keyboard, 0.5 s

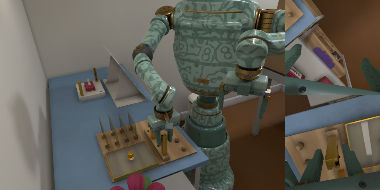R 50 583 661, 1 100 1, -93 1 -36, 36. L 292 410 593, 0 100 0, 88 0 -48, 110. Base. Camera 685, -3 49 87, 100 6 0

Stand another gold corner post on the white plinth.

R> x36
